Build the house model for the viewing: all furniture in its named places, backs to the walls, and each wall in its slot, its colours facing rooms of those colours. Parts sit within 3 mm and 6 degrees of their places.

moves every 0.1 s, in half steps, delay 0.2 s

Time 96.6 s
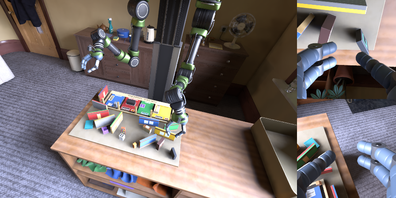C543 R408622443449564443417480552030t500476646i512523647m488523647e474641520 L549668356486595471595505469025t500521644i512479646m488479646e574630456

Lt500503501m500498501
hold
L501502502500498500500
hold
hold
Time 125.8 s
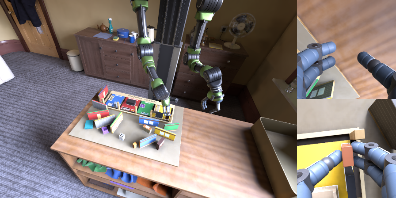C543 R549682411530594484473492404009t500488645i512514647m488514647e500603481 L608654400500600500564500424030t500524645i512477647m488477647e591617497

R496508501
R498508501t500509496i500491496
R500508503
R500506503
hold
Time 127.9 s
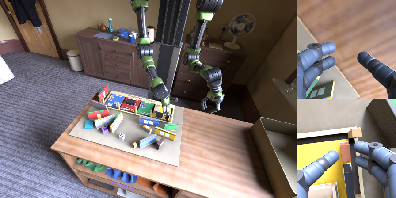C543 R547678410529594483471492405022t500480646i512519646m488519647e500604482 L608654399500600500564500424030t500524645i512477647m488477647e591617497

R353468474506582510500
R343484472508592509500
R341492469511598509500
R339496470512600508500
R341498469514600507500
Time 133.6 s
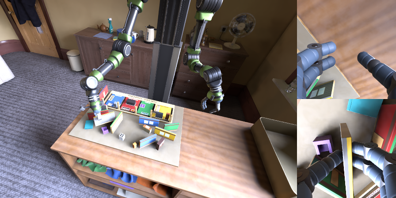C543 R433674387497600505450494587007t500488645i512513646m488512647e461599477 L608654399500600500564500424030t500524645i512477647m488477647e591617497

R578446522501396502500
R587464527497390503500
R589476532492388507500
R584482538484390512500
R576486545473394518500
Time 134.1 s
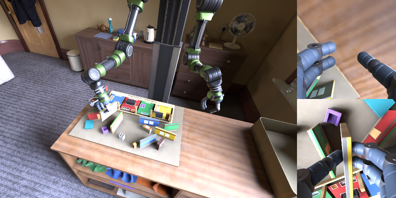C543 R445661390493600502412493547007t500488645i512513646m488512647e465600478 L608654400500600500564500424030t500524645i512477647m488477647e591617497

R570490553466396525500
R564492555461400531500
R561496555461402534500
R559500552465402539500
R556506546470400542500
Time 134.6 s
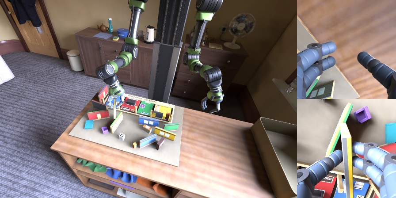C543 R460658398486596476404481478007t500488645i512513646m488512647e474609491 L608654400500600500564500424030t500524645i512477647m488477647e591617497

R555508539477398544500
R554510532484398546500
R552510526491398548500
R552510521497398548500
R551510516502398548500
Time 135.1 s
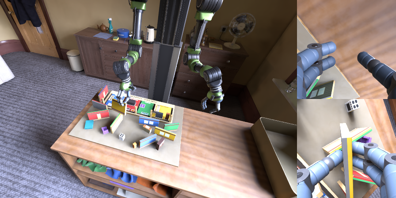C543 R471659406488584447448449431007t500488645i512513646m488512647e482615508 L608654400500600500564500424030t500524645i512477647m488477647e591617497

R552506511507398547500
R551504506511398546500
R551500504515398545500
R551496501520398544500
R553492497523398541500
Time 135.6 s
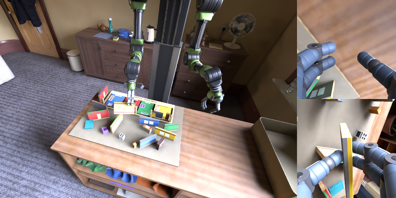C543 R482661409500582443523445420007t500488645i512513646m488512647e485615512 L608654399500600500564500424030t500524645i512477647m488477647e591617497

R553488494529398539500
R555484490533398535500t500509496
R556480488536400532500
R556478485538398528500
R558478487538398525500
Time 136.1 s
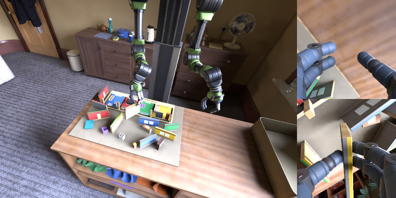C543 R493660408510592462583471452007t500488645i512513646m488512647e488614505 L608654399500600500564500424030t500524645i512477647m488477647e591617497

R557480490534396521500
R561484497526392515500
R565488504516390510500
R570490513508388506500
R577492518503388503500
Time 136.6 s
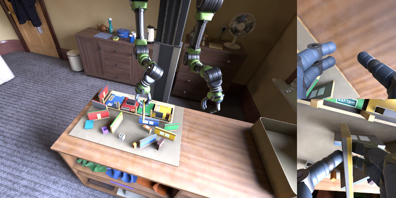C543 R505656406509599494598492517007t500488645i512513646m488512647e494610495 L608654399500600500564500424030t500524645i512477647m488477647e591617497

R579498521500388500500
R578504522499392498500
R572510519499402498500
R557518517499420498500
R539524511499440498500
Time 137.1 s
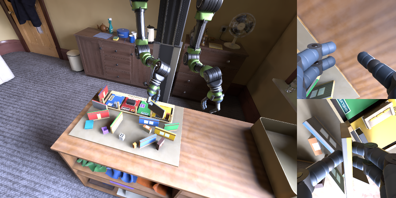C543 R520656409507600505559492581007t500488645i512513646m488512647e495612500 L608654400500600500564500424030t500524645i512477647m488477647e591617497

R521520509500464497500
hold
hold
hold
hold
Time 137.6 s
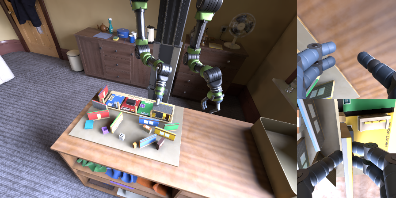C543 R528660411505600507522492597007t500488645i512513646m488512647e495613503 L608654399500600500564500424030t500524645i512477647m488477647e591617497

R500504503499498498500
R500508503500498497500
R500512503
R498514501
R498516501
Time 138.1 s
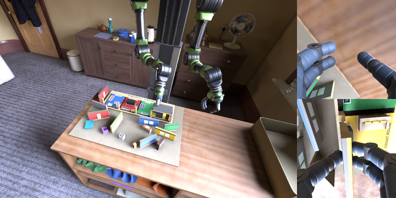C543 R528661411506600507520492598007t500488645i512513646m488512647e495613503 L608654399500600500564500424030t500524645i512477647m488477647e591617497

R498520501
R500516503t500509497i500491496
hold
hold
hold
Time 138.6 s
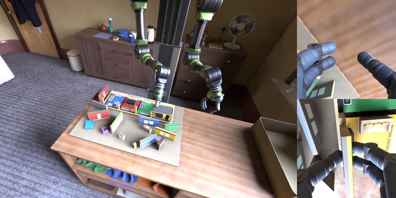C543 R528664411506600507520491598007t500488645i512513646m488512647e495613503 L608654400500600500564500424030t500524645i512477647m488477647e591617497

hold
R501480502
R500462503
R497460503
hold
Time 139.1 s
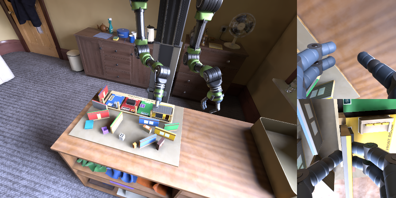C543 R528663411506600507520492598007t500488645i512512646m488512647e494613504 L608654399500600500564500424030t500524645i512477647m488477647e591617497

R497488503
hold
hold
hold
R504502502500500503500
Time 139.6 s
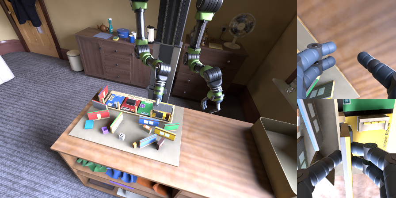C543 R528659411506600507520492598007t500488646i512512645m488512647e495613503 L608654399500600500564500424030t500524645i512477647m488477647e591617497

R506506500500500506500
R507510502500500506500i500493497
R504514502
R500514503500500503500
R498514501
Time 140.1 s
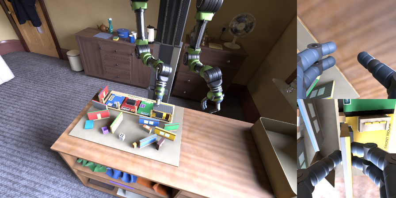C543 R528660411504600507521492598007t500488646i512512645m488512647e495613503 L608654399500600500564500424030t500524645i512477647m488477647e591617497

R497516503
R500518503
R500514503
hold
hold
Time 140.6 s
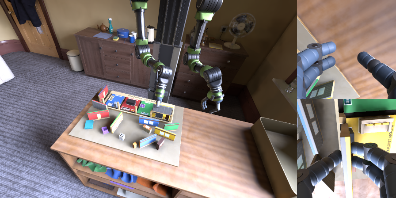C543 R529664411503600507521492598007t500488645i512512645m488512647e495613503 L608654399500600500564500424030t500524645i512477647m488477647e591617497

hold
hold
R497518503497502500500
R497538503496502501500
R498560504
R498568504496500501500
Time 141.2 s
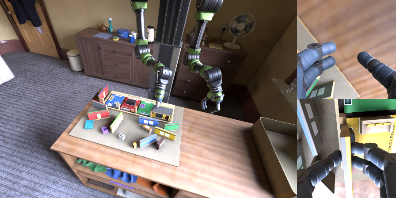C543 R529666411503600507521493597007t500488645i512512645m488512647e495613503 L608654399500600500564500424030t500524645i512477647m488477647e591617497

R498562504
R498548504
R500532503
R498520501
R498516501
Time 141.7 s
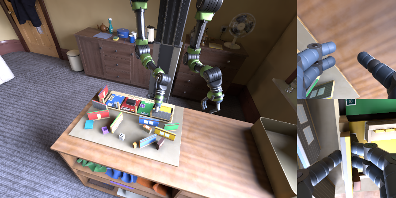C543 R528678411502600505521495598007t500488645i512512645m488512647e495613504 L608654399500600500564500424030t500524645i512477647m488477647e591617497

R498516501
hold
R498512504
Rt500510496i500494499
hold
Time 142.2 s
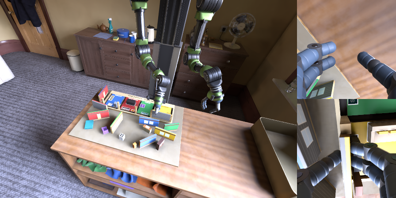C543 R528680411502600504521495598007t500487645i512512645m488511646e495613503 L608654400500600500564500424030t500524645i512477647m488477647e591617497

hold
hold
R498482504
R500456503
R498424501
R498402501
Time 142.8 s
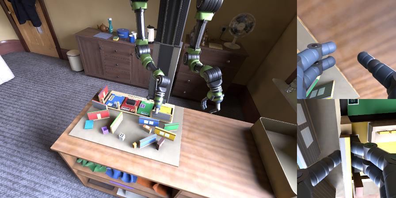C543 R528680411502600505521495598007t500488645i512513646m488511646e495613503 L608654399500600500564500424030t500524645i512477647m488477647e591617497

R500402503
R500414503
R500442503
R498468501
hold
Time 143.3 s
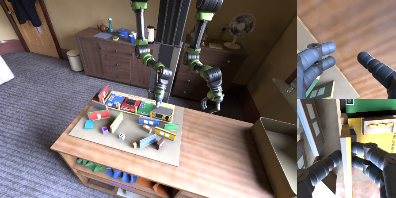C543 R529664411502600504521495598007t500488645i512513646m488512647e495613504 L608654400500600500564500424030t500524645i512477647m488477647e591617497

hold
hold
hold
R498500504497500497500
R498500504495498497500
R500502506493498495500
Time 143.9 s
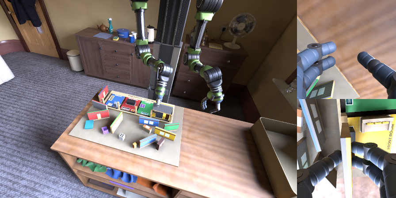C543 R528660410502600505521495598007t500488645i512513646m488512647e495613503 L608654399500600500564500424030t500524645i512477647m488477647e591617497

R500504506493498495500i500492497
R498506504
R500510503
R498510501
R500512503
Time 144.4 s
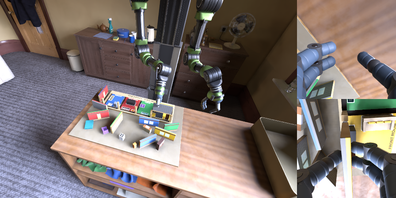C543 R529661411504600501520498598007t500488645i512513646m488512647e494614506 L608654399500600500564500424030t500524645i512477647m488477647e591617497

R500516503
R500518503
R500514503
hold
hold
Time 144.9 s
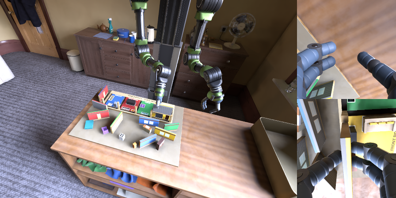C543 R529664411505600501520498598007t500488645i512513646m488512647e494614506 L608654399500600500564500424030t500524645i512477647m488477647e591617497

hold
hold
R497518503
R497538503
R497560503
R498570501
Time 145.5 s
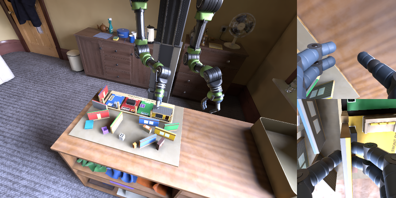C543 R529666411505600501520498598007t500488645i512513646m488512647e494614506 L608654399500600500564500424030t500524645i512477647m488477647e591617497

R500564503497502500500
R500550503
R500532503
R500520503
R498516501
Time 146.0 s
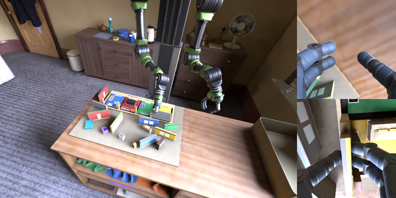C543 R529679411504600500521499598007t500488645i512513646m488512647e494614506 L608654399500600500564500424030t500524645i512477647m488477647e591617497

R498516501
hold
hold
R500502503
hold
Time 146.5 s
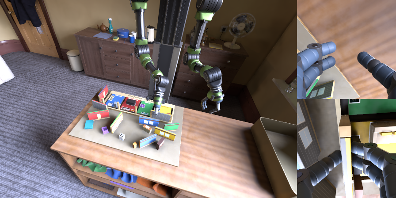C543 R528682411504600500521499598007t500488645i512513646m488512647e494614506 L608654399500600500564500424030t500524645i512477647m488477647e591617497

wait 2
Rt500505498i500496498m500495498
Rt500501500i500499500m500499500
Rt500498500i500502500m500502500
Rt500497500i500503500m500503500
Rt500496500i500504500m500504500
Rt500496500i500504500m500505500
Ri500501500m500506501
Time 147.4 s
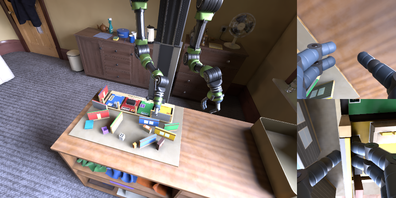C543 R529682411505600500521499598012t500485646i512515646m488513646e494614506 L608654399500600500564500424030t500524645i512477647m488477647e591617497

hold
R498488501m500505501
R498468501m500505501
R498438501t500498500i500503500m500507501
R500410500m500503501
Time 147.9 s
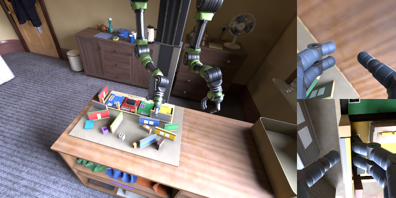C543 R529682411505600500521499598018t500482646i512517646m488517646e494614506 L608654399500600500564500424030t500524645i512477647m488477647e591617497

R500402479500502494500t500498500m500501500
R500414442500506484500i500502501m500499500
R499446405499512474500
R500484381498516467500
R499514374497516466500m500499500
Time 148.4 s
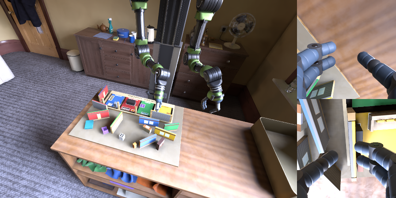C543 R529666406509600500523498597024t500479646i512520646m488521647e494613504 L608654400500600500564500424030t500524645i512477647m488477647e591617497

R498532382495516467500
R498540403495512473500
R498542430494510478500
R499536459
R499522480
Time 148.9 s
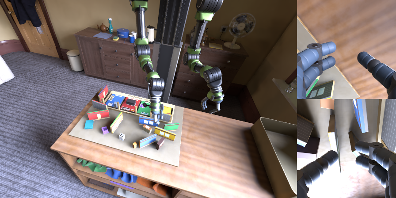C543 R530669382530595496531494595024t500479646i512520647m488520647e496606486 L608654399500600500564500424030t500524645i512477647m488477647e591617497

R500510494497502497500
hold
hold
hold
R497522503
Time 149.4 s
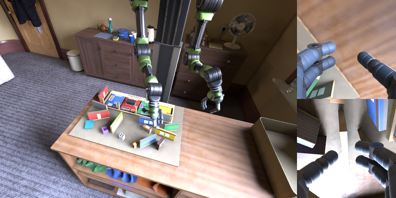C543 R530673378534594494533494594024t500479646i512520647m488520647e496604481 L608654399500600500564500424030t500524645i512477647m488477647e591617497

R498544501
R498558501498502501500
R500554503
R500538503
hold
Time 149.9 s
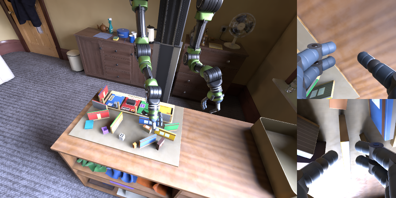C543 R529680378534594494534494594024t500479646i512520647m488520647e496603479 L608654399500600500564500424030t500524645i512477647m488477647e591617497

hold
Rt500505500i500495500m500495500
Ri500494500m500494500
Rt500506500i500494500m500494500
Rt500506500i500494500m500494500
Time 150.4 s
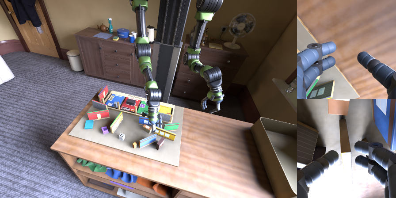C543 R530684378534594493534495594022t500480646i512520647m488519647e497602478 L608654399500600500564500424030t500524645i512477647m488477647e591617497

Rt500506500i500494500m500494500
Rt500506500i500494500m500494500
Rt500503499i500497499m500497499
Rt500507496i500495497m500495497
Rt500511494i500492495m500492495
Rt500512494i500491496m500491496
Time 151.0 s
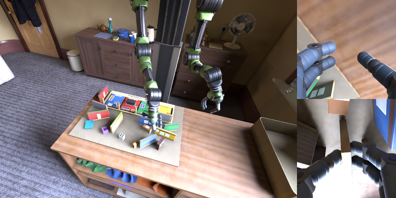C543 R530684378533594493534495594008t500487647i512512648m488512648e497602478 L608654399500600500564500424030t500524645i512477647m488477647e591617497

R498494501
R498480501t500510496
R498462504
R500438503
R500418503
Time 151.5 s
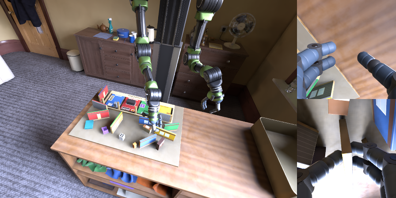C543 R530683378533594493534495594007t500488645i512512647m488512647e497602478 L608654399500600500564500424030t500524645i512477647m488477647e591617497

R498402501
R500396503
R498402501
R500418503
R498446504
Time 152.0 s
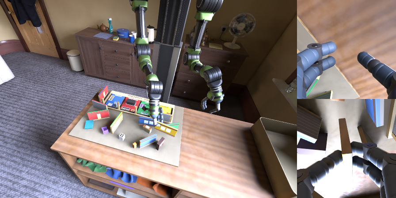C543 R530668378533594493534495594007t500488645i512512647m488512647e496604482 L608654399500600500564500424030t500524645i512477647m488477647e591617497

hold
hold
hold
hold
R496498520500516497500
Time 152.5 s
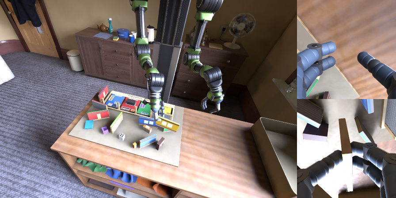C543 R529657378533594493534495594007t500488645i512512647m488512647e496605483 L608654399500600500564500424030t500524645i512477647m488477647e591617497

R493498543502534496500
R487500580500558494500
R483498602499576493500
R479498613499592493500
R481498612498602491500
R481498606498606491500
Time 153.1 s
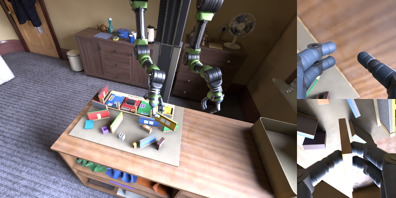C543 R528657387533593485557493582007t500488645i512512647m488512647e495610493 L608654399500600500564500424030t500524645i512477647m488477647e591617497

R482500604496608493500
R481500609495606494500
R481500615495600494500
R483500608495588497500
R485500590497570497500
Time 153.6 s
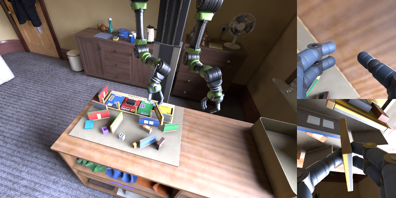C543 R524657409520591463596489525007t500488645i512512647m488512647e493615511 L608654399500600500564500424030t500524645i512477647m488477647e591617497

R490500556499546498500
Rm500490496
R498500510
hold
hold
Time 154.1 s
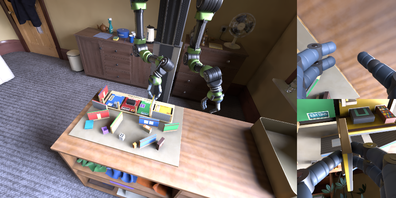C543 R521657424503589455597487480007t500488645i512512647m488512647e491616518 L608654400500600500564500424030t500524645i512477647m488477647e591617497

hold
B498503500
R500498503 B492512500
B484525500
B476538499
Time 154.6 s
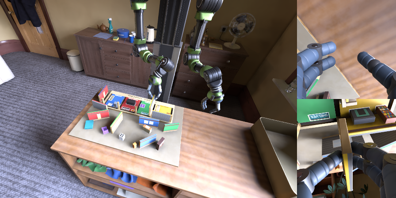C543 R521658424503590456597487479007t500488645i512512647m488512647e491616518 L608654400500600500564500424030t500524645i512477647m488477647e591617497

B470546499
B467551500
B467551500
B471547500
B476538499
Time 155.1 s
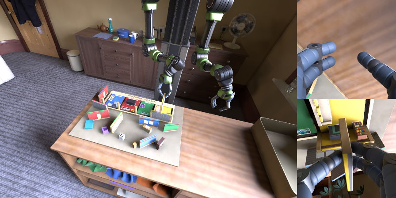C543 R543657431502590456597487479007t500488645i512512647m488512647e513616525 L630654406500600500564500423030t500524645i512477647m488477647e613617504

B483526500
B491513500
hold
hold
hold
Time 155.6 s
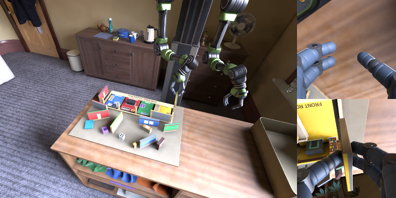C543 R564657437502590456597488479007t500488645i512512646m488512647e532616531 L651654412500600500564500423030t500524645i512477647m488477647e633617510

hold
hold
R507496505498500501500
R501498504
hold
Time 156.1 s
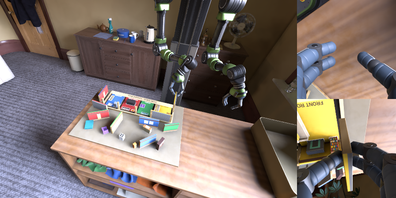C543 R562658437503590456597487479007t500488645i512512647m488512647e532616530 L649654412500600500564500423030t500524645i512477647m488477647e632617509

hold
hold
hold
hold
R501514502504500502500
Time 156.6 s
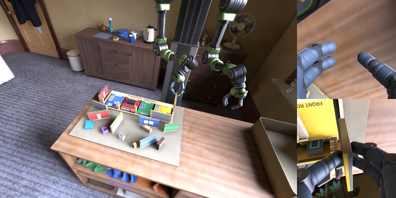C543 R563658437502590456597487479007t500488645i512512647m488512647e532616530 L650654412500600500564500423030t500524645i512477647m488477647e632617509

R501534502508500506500
R500568500511500506500
R498594501508500506500
R498598501505500503500
R498582501
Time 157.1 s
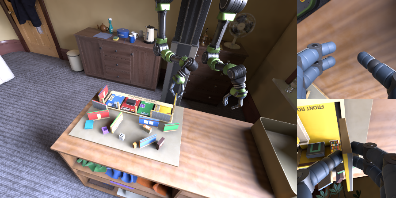C543 R563662437500591459597490479007t500488645i512512647m488512647e534616529 L650654412500600500564500423030t500524645i512477647m488477647e632617510

R500550503
R498524504500500500500
hold
hold
hold
